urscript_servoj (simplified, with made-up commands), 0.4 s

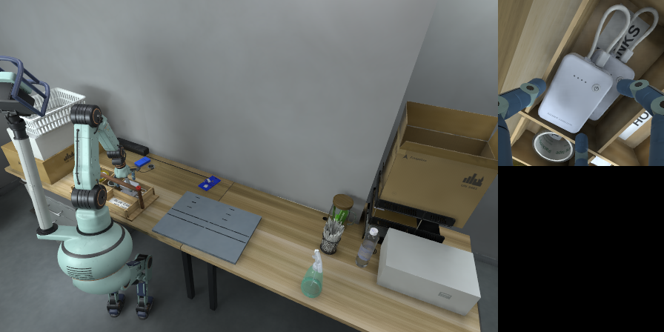R joints 0 9 139 -7 16 -153, 311 -11 76, 10 -4 -99, -93 35 -10, 94, tips 0 -55 147, 47 29 147, -48 29 147. Torso joints 199. Base. Camera -1105 -770 1329, 80 2 -60, 6 -100 4
servoj([0.0074, 0.1579, 2.4207, -0.1187, 0.2843, -2.6727])
rq_move(85)
set_thumb([0.000, -0.055, 0.147])
set_index([0.047, 0.029, 0.147])
set_middle([-0.048, 0.029, 0.147])
set_torso([0.199])
set_base([0.000, 0.000, 0.0000])

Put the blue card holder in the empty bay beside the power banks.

servoj([0.0090, 0.1270, 2.4174, -0.1050, 0.3180, -2.6884])
rq_move(83)
set_thumb([0.000, -0.056, 0.147])
set_index([0.048, 0.028, 0.147])
set_middle([-0.048, 0.028, 0.147])
